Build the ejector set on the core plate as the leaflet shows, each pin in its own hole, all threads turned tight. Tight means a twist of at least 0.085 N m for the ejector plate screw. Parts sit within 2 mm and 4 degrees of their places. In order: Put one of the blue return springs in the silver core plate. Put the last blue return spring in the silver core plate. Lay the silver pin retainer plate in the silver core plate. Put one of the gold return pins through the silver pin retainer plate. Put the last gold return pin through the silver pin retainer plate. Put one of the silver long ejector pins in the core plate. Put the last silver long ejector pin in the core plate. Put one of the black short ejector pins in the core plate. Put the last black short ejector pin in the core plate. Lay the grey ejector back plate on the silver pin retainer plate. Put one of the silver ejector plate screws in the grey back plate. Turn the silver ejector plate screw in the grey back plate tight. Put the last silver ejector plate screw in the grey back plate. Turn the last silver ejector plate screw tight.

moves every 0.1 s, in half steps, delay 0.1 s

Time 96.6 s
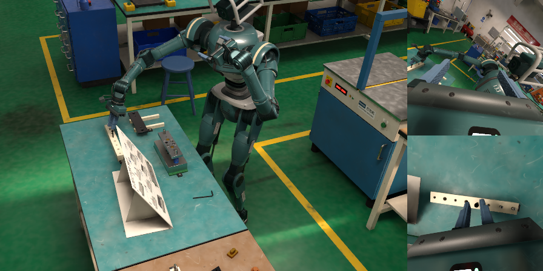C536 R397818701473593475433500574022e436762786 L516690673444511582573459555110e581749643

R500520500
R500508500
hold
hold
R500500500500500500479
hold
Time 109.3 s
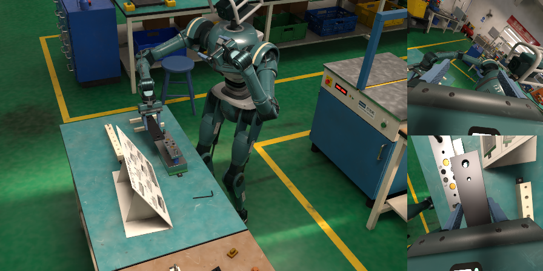C536 R452807683512595472408500462056e436757775 L516690673444511582573459555110e581749643

R543494414e541494414
R531492433e535494436
R520492459e522494459
R508492482e508494484
hold
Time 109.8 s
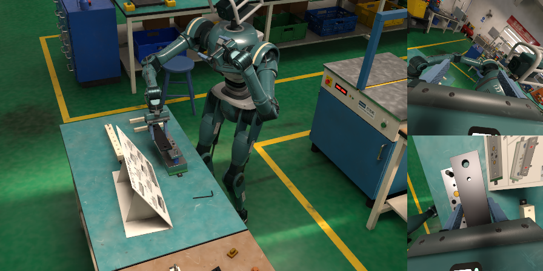C536 R461807666512595472408500462056e445756756 L516690673444511582573459555110e581749643

hold
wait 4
R513492505
R529492512
R547494520
R553496524
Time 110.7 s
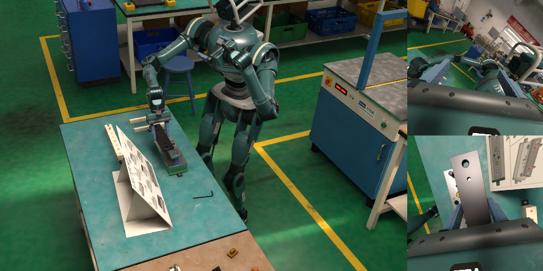C536 R464807666512595472408500462056e446757756 L516690673444511582573459555110e581749643

R544502519
R527508513
R513514505
R505516502
R500518500
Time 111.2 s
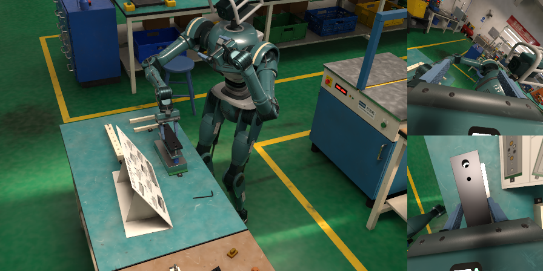C536 R473810670512595472408500462056e446760758 L516690673444511582573459555110e581749643

R498518501
R501518502
R501516502
R501512502
R500506500
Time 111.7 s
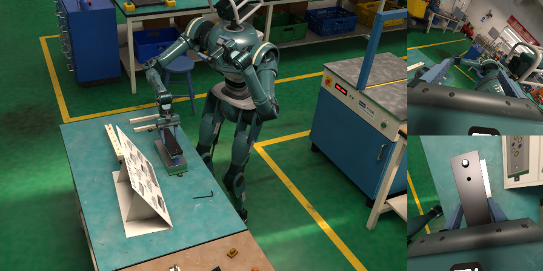C536 R473816670512595472408500462056e447763758 L516690673444511582573459555110e581749643

hold
R500500500499500498500
hold
hold
R500494500500500500500
hold
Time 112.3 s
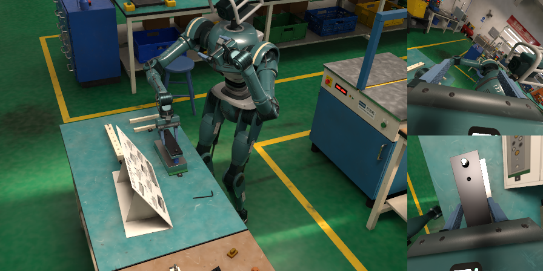C536 R473817670511595471407499462056e448763758 L516690673444511582573459555110e581749643

hold
hold
R501494502
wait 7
R500500500500500500512
hold
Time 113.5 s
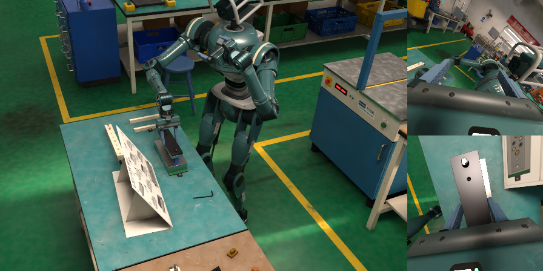C536 R473817670511595471408499462057e447763758 L516690673444511582573459555110e581749643

hold
hold
R501502502
R501494502
R498484501
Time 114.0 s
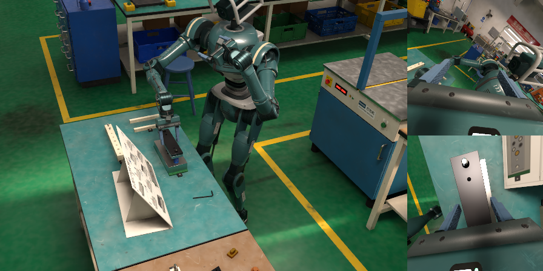C536 R473817670511595471408499462068e448763758 L516690673444511582573459555110e581749643

R484472509502500499500
R469466519
R444472533505498502500
R425486544508498503460
R413496551510498503460
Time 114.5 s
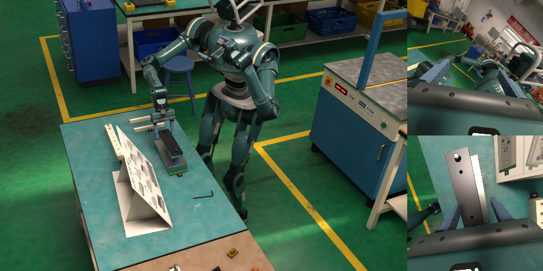C536 R464810675510596474408499461068e444760762 L516690673444511582573459555110e581749643

R410502554510498504460
R408500555510500504463
R410500554510500504500
R409504552509498505500e479480539
R409508552509498505500
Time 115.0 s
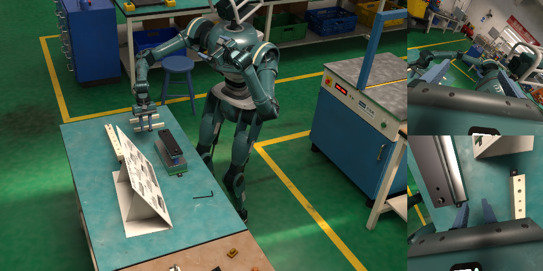C536 R441810690508598482408500460026e437756773 L516690673444511582573459555110e581749643

R407516553510500504500
R410524554510498503500
R410528554510498504500
R412530553509498505500
R411532551509500505500
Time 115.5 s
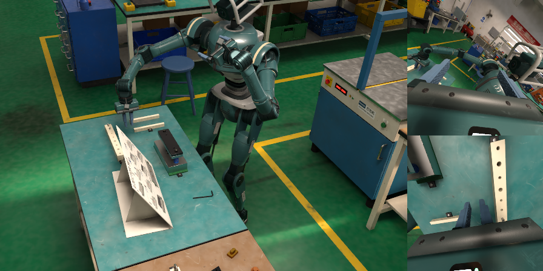C536 R417815704504599491409500459020e434754780 L516690673444511582573459555110e581749643

R411532551509500505500
R415530550509498505500
R419528546509498505500
R439522536508500503500
R458514524505500502500
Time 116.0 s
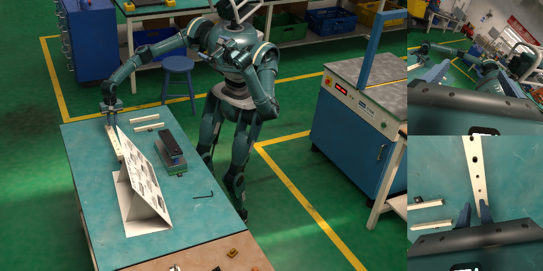C536 R395823717501600499409501458020e434754780 L516690673444511582573459555110e581749643

R479506511
R493502503
R500500500501500502500
hold
hold
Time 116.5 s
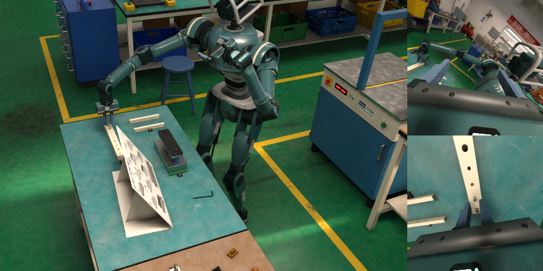C536 R391824719500600500409500457020e434754778 L516690673444511582573459555110e581749643

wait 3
R500508500
R500518500
R500528500
R500530500
R500524500
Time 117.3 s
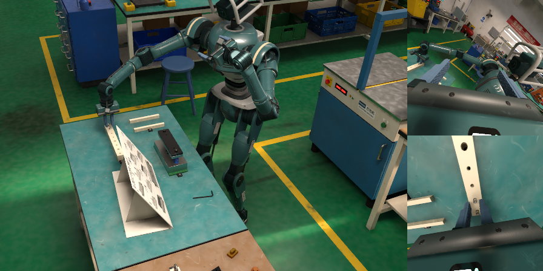C536 R391828719500600500409500458020e435755777 L516690673444511582573459555110e581749643

R501514497
R500506500
hold
hold
R500500500500500500480
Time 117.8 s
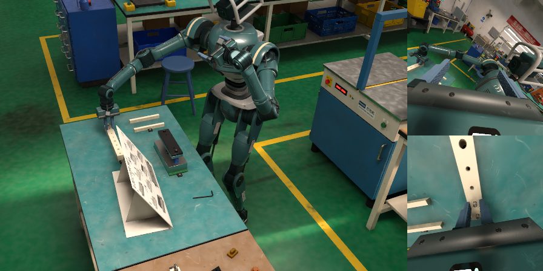C536 R391831719500600500409500458020e436757776 L516690673444511582573459555110e581749643

hold
hold
hold
hold
hold
R500488500
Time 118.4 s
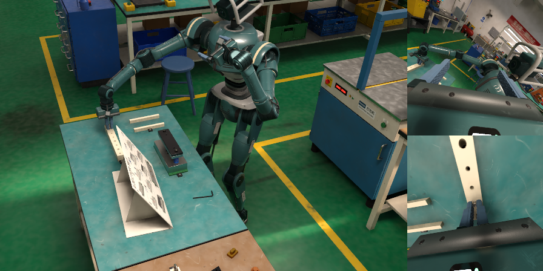C536 R391831719500600500409500458009e436757776 L516690673444511582573459555110e581749643

R504474498e490484513
R513460490500494500500e487476516
R528454480500486500500e489480515
R548458465500476500500
R565468454500466500500
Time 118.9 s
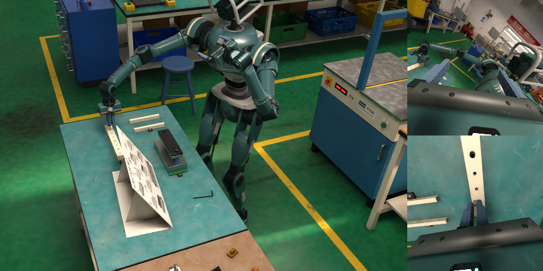C536 R395823716500600500412500452009e434753779 L516690673444511582573459555110e581749643

R576478448500462500500
R580482446500462500500
R580482446500462500500
R579480444499460498500
R579480444501460497500
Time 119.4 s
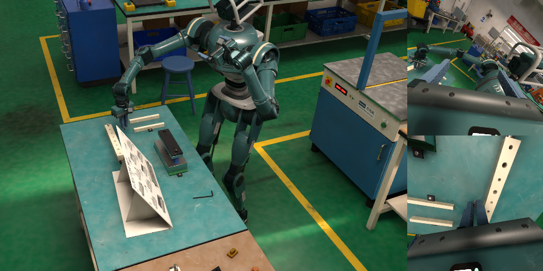C536 R415817702499600500434500425009e435753775 L516690673444511582573459555110e581749643

R580480446502460499500e514488455
R579480444500462500500
R579480444498462501500
R578482447500462500500
R580482446500460500500
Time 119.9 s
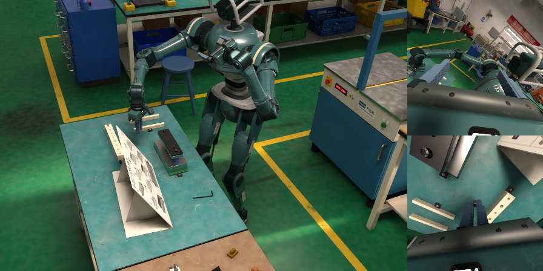C536 R436812688500600500465500406009e439751763 L516690673444511582573459555110e581749643

R579482444500460500500
R577480445500462500500
R577480445500462500500
R577484445498462501500
R580490446498462501500e549484441
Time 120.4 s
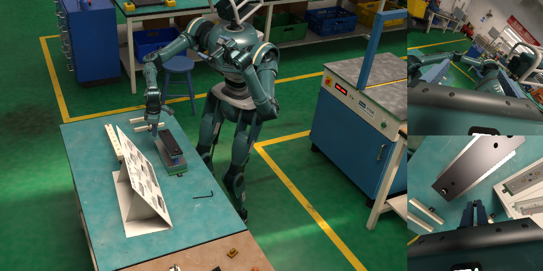C536 R456807673500600501500501400009e448749749 L516690673444511582573459555110e581749643

R578494447500462500500
R574496448500464500500
R567500453500468500500
R548500465498476501500
R530500479498484501500
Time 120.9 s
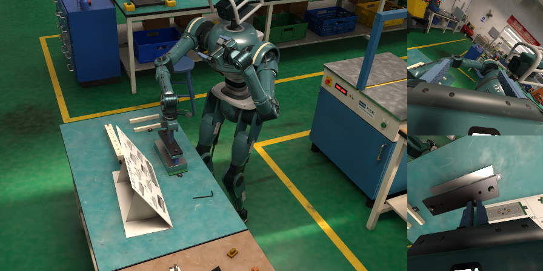C536 R476806660500600501531501405009e464746734 L516690673444511582573459555110e581749643

R513500490
hold
hold
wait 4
R500506500
R500514500
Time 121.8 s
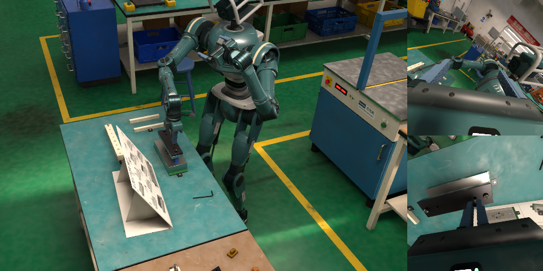C536 R478806658500600500536500407009e468746732 L516690673444511582573459555110e581749643

R502522499
R500524500
R500524500
R500522500
R500516500
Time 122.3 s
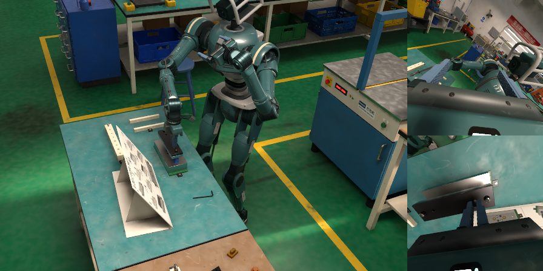C536 R478811658500600500536500407009e469748732 L516690673444511582573459555110e581749643

R500512500
hold
hold
hold
R502504499500542500500
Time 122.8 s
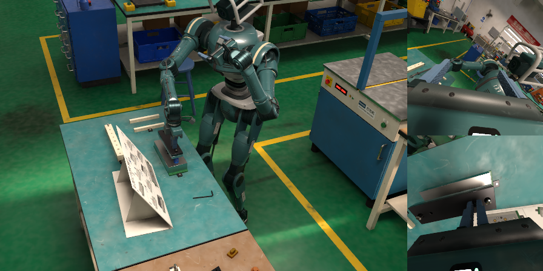C536 R478813658499600500536500407009e470749732 L516690673444511582573459555110e581749643

R502504499499586498500
R502504499499606498500e502502499
R502504499501608497500
R502502499501608497500
R502502499499608498500
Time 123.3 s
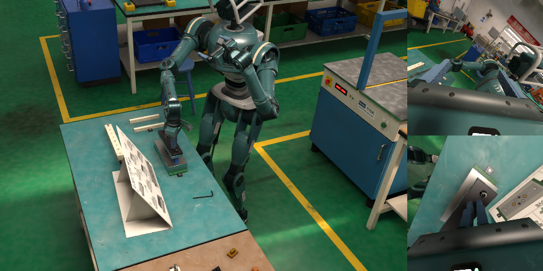C536 R478813658500600500460500408009e470750732 L516690673444511582573459555110e581749643

R502502499500608500500
R502502499500608500500
R502502499499608498500e498502501
R502502499499608498500
R502502499499608498500
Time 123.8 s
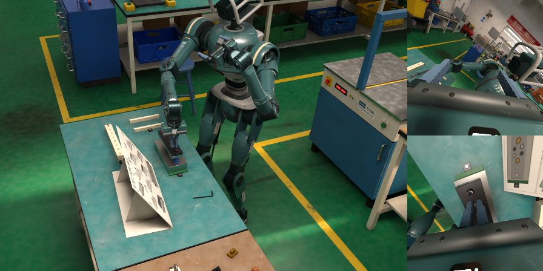C536 R478813658500600500404500472009e471751732 L516690673444511582573459555110e581749643

R502502499499608498500
R502502499499608498500
R502500499499608498500
R502500499499608498500
R502500499499608498500e502502499
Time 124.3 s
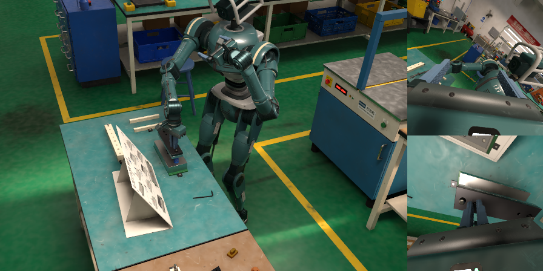C536 R478813658500600500429500571009e471753732 L516690673444511582573459555110e581749643

R502500499499606498500
R502500499499606498500
R502500499499606498500
R501500497499608498500
R501500497499608498500
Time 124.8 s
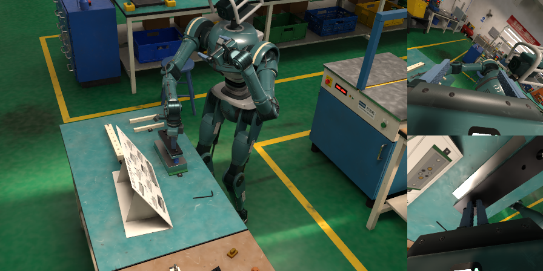C536 R478814658500600500518500598009e473755732 L516690673444511582573459555110e581749643

R501498497499608498500e502504499
R501498497500606500500
R501498497500600500500
R501498497498566501500
R501498497497528499510
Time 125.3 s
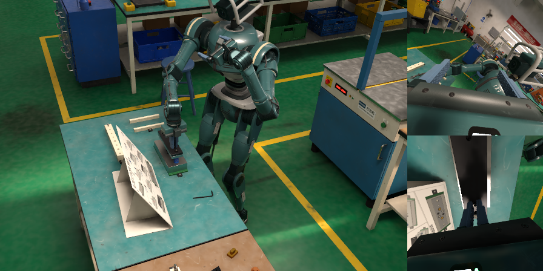C536 R478814658500600501589500545009e474757732 L516690673444511582573459555110e581749643

R501498497497508499508
R500500500500496500500
R498500501501458502500
R500500500501418502500
R500500500500398500500
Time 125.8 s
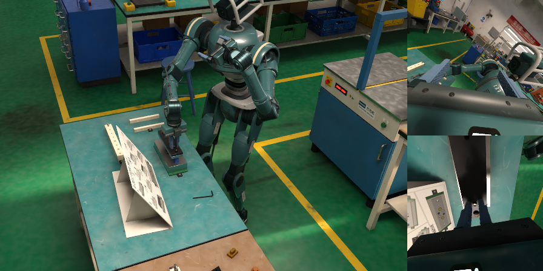C536 R478813658500600500583500556017e474757733 L516690673444511582573459555110e581749643

R500500500500396500500e489488500
R498500501500396500500
R498500501500396500500
R500500500500396500500
R500500500501396502500
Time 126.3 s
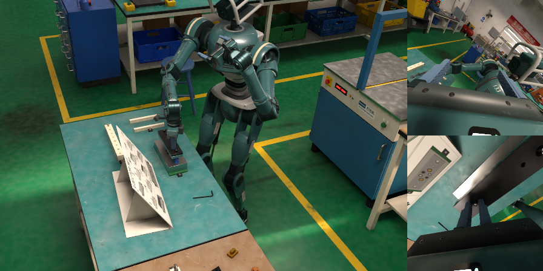C536 R478813658500600500503500600017e472755732 L516690673444511582573459555110e581749643

R500500500501396502500
R500500500500402500500e495488498
R500500500500436500500
hold
hold
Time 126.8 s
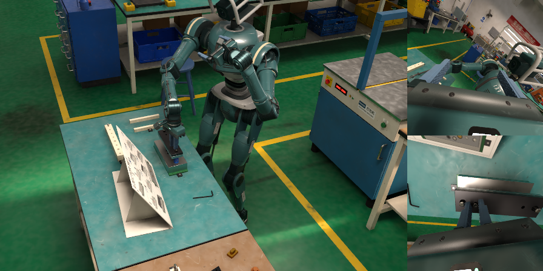C536 R478813658500600500434500575017e471753732 L516690673444511582573459555110e581749643

hold
R500500500500458500500
R500500500500414500500
R500500500500394500500
R500502500500392500500
